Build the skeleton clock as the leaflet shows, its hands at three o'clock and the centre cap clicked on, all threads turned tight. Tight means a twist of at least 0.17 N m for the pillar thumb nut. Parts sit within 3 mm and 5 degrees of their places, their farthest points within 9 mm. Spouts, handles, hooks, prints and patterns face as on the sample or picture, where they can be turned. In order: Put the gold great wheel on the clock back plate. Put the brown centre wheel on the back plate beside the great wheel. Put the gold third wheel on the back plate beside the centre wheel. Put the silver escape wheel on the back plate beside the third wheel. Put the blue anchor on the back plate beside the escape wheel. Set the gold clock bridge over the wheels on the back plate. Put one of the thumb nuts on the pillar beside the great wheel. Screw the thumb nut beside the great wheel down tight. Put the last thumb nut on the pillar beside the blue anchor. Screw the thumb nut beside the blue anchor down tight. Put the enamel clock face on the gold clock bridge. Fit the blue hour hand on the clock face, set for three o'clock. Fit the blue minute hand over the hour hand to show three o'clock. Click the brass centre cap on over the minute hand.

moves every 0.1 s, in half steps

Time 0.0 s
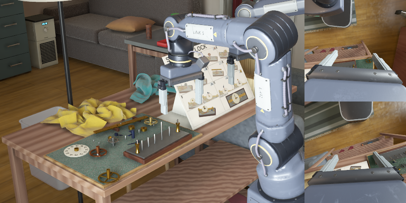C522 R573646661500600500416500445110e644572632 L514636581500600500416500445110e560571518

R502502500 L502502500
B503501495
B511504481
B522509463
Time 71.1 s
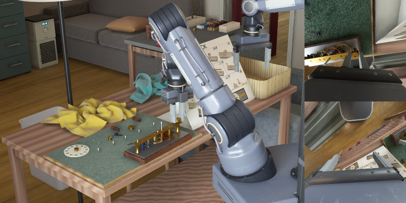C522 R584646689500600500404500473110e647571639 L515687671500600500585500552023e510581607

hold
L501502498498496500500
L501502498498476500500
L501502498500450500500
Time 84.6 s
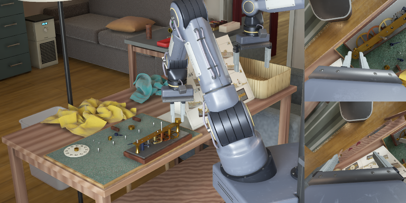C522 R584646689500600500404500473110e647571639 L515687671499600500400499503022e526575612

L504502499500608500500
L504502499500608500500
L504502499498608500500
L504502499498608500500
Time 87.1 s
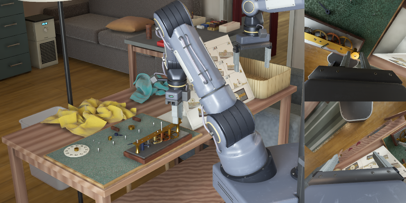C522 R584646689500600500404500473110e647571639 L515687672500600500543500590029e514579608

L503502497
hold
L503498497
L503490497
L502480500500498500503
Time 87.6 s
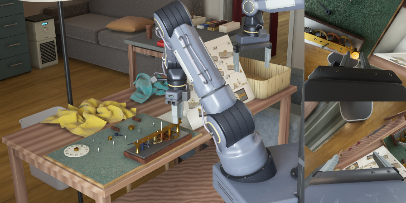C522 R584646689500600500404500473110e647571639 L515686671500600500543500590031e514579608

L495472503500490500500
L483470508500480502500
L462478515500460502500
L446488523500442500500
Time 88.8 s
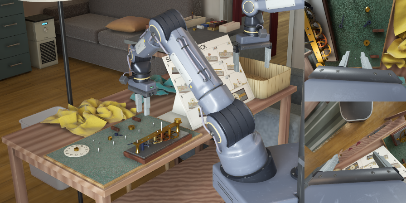C522 R584646689500600500404500473110e647571639 L483684686500600500437500577034e510588621

L444526523500438500500
L459526518500454502500
L478526509500472502500
L493522504
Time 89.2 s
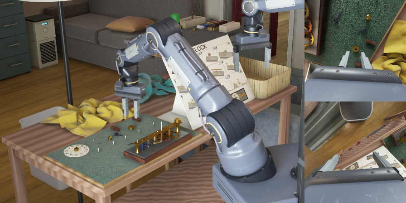C522 R584646689500600500404500473110e647571639 L472689691500600499411500546034e508595628

L500514500
hold
L503500497
hold
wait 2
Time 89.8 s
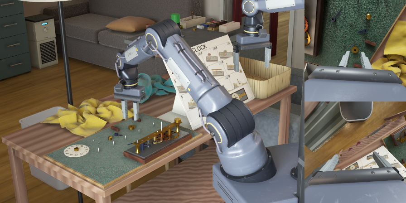C522 R584646689500600500404500473110e647571639 L471692691500600499410500544034e507596628

L505512497502504500500
L505526495502508500500
L503536495500508500500
L503538495500506502500
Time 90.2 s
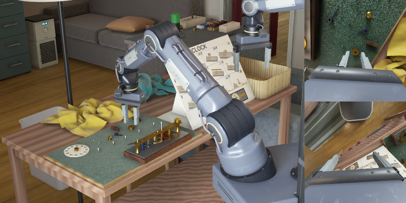C522 R584646689500600500404500473110e647571639 L472696691500600500412500548034e506598629

L503532497
L503528497500502500500
hold
L503506497
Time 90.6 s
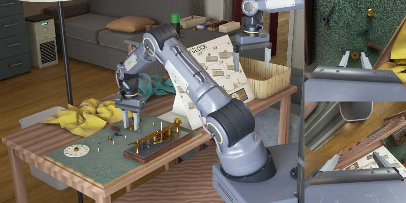C522 R584646689500600500404500473110e647571639 L471702691500600500413500549034e505600631

hold
L503500497500500500465
hold
hold
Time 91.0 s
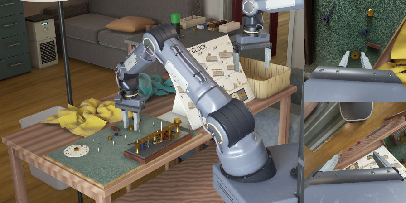C522 R584646689500600500404500473110e647571639 L472702691500600500413500549034e505600631

hold
hold
hold
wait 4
L503488497
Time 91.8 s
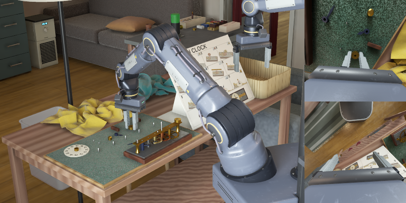C522 R584646689500600500404500473110e647571639 L472702691500600500413500549023e505600631

L505474495500496502500
L507458484500482502500
L509452467500462500500
L508454449500442500500
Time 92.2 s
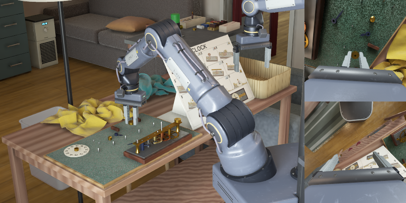C522 R584646689500600500404500473110e647571639 L472696689500600500409500542023e507595627

L510462436500426500500
L513470431500420500500
L513476431500418500500
L512478429500416500500
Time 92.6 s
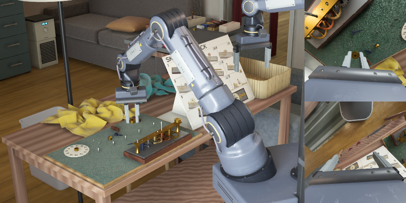C522 R584646689500600500404500473110e647571639 L474688677500600500400500492023e512585618

L512480429500416500500
L512480429500416500500
L512482429500416500500
L513482431500418500500
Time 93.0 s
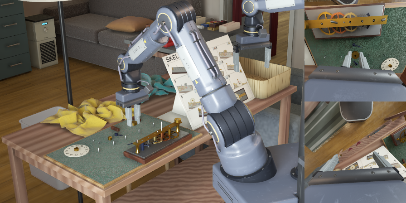C522 R584646689500600500404500473110e647571639 L475684661500600501427500431023e517578609

L513482431500420500500
L513482431498418500500
L512482429500416500500
L513486431500418500500
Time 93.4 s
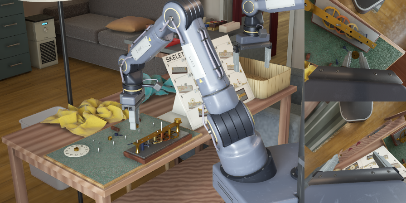C522 R584646689500600500404500473110e647571639 L477680647499600501478501403023e522573598

L513488433500420500500e512490481
L512496438500426498500
L512504448500438500500
L508514465498460500500
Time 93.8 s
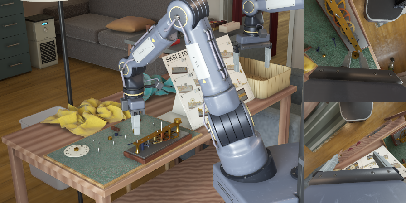C522 R584646689500600500404500473110e647571639 L479679636500600501524501403023e524570590

L506518482498482500500
hold
hold
hold
hold
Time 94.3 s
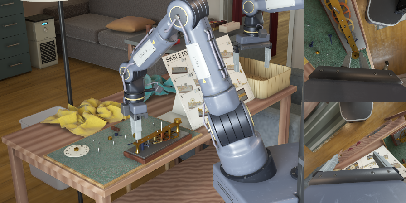C522 R584646689500600500404500473110e647571639 L479682633500600500536500407023e524570591

hold
L506498499
hold
L506498499
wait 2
L503500497
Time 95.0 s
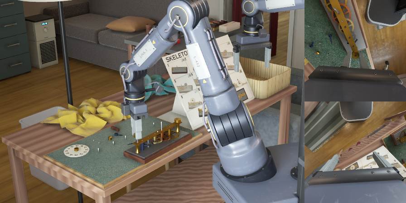C522 R584646689500600500404500473110e647571639 L479682633500600500536500407023e524570591

L503506497
L503510495
L505510497
L505508497
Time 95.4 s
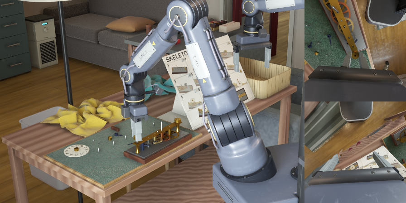C522 R584646689500600500404500473110e647571639 L479684633500600500536500407023e524570593

L503508497
L504508499
L504508499
L504506499
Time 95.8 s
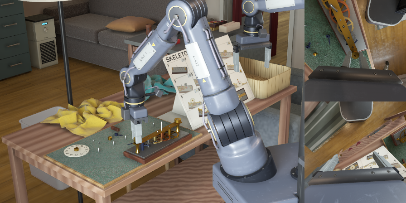C522 R584646689500600500404500473110e647571639 L479686632500600500536500407023e523571595

hold
hold
L504500499500524500500
L504500499500552500500
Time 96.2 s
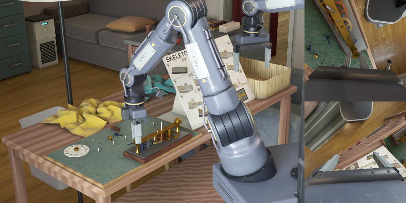C522 R584646689500600500404500473110e647571639 L479686632500600500526500403023e523571595

L504500499500580500500
L504502499500602500500
L504502499500614500500
L504502499500614502500
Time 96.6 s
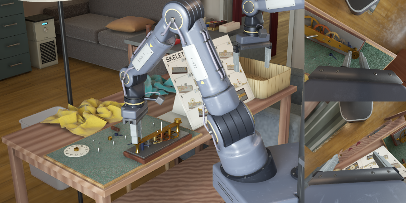C522 R584646689500600500404500473110e647571639 L479686633500600500456500410023e521571592

L504502499500612502500
L504502499500612500500
L504502499500614500500
L504502499500616500500
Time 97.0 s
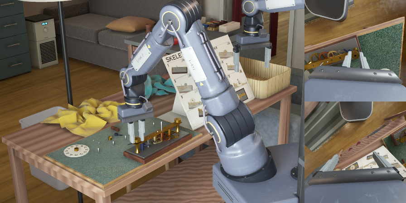C522 R584646689500600500404500473110e647571639 L479686633500600500405500468023e519572589

L504502499500614500500
L504502499500614502500
L503502497500614502500
L503502497500616500500
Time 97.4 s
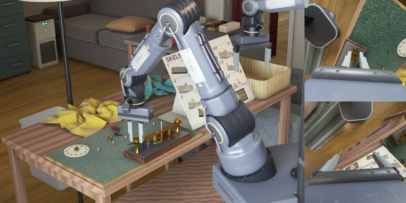C522 R584646689500600500404500473110e647571639 L479686633500600500411500546023e517572587

L503502497500614500500
L504502499500616502500
L504502499500616502500
L504502499500612500500
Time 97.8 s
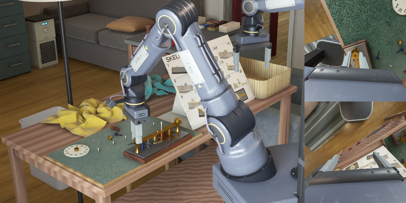C522 R584646689500600500404500473110e647571639 L479686633500600500471500596023e516573586

L504502499500616500500
L504502499500612500500
L504502499500594500500
L504502499500570500510
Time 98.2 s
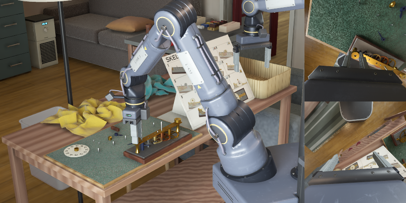C522 R584646689500600500404500473110e647571639 L479686632500600500541500591023e515573584

L504502499500540500508
hold
hold
L501500498500496500500
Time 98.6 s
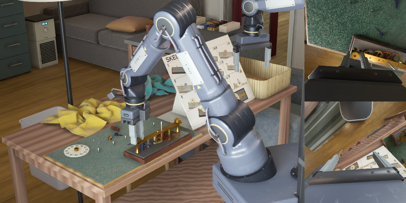C522 R584646689500600500404500473110e647571639 L479687633500600500551500586031e515573584

L501500498500476502500
L503500497500450502500
L504500499500422500500
L504500499500402500500
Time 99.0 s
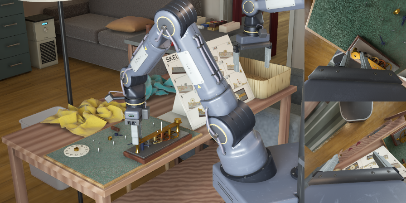C522 R584646689500600500404500473110e647571639 L479687633500600500513500599031e515573585

L502500500500394500500
L503500497500392500500
L503500497500388500500
L504500499500390500500
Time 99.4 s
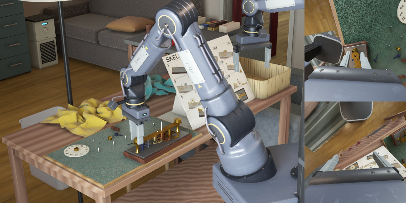C522 R584646689500600500404500473110e647571639 L479687632500600500440500580031e516573586

L504500499500390500500e497504531
L502500500500390502500
L504500499500392502500
L503500497500390500500
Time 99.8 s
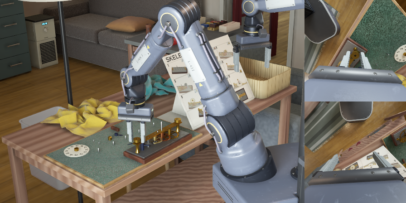C522 R584646689500600500404500473110e647571639 L479687633500600500401500515031e518572588

L503500497500392500500
L503500497500390500500
L504500499500390500500
L504500499500390500500
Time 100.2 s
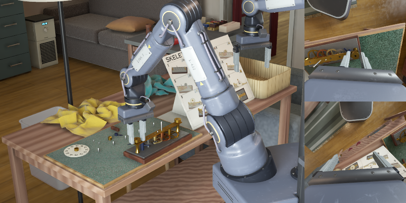C522 R584646689500600500404500473110e647571639 L479687633500600500419500442031e519572589

L504500499500390500500
L503500497500390500500
L503498497500388500500
L504498499500392502500
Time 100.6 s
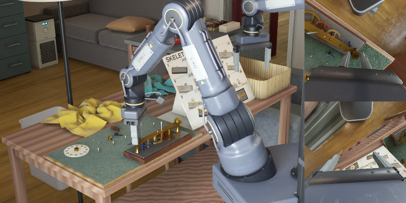C522 R584646689500600500404500473110e647571639 L479687632500600500483500401031e521572592

L504500499500390502500e508506543
L503500497500390500500
L503498497500388500500
L505498497500396500500
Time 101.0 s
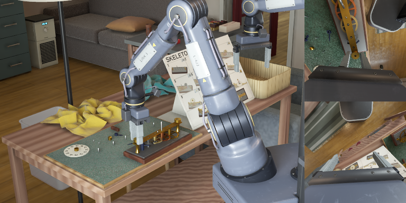C522 R584646689500600500404500473110e647571639 L479687633500600500558500418031e524571596

L506498499500410500500
L504498499500432502500
L504498499500462502500
L505498497500486500500
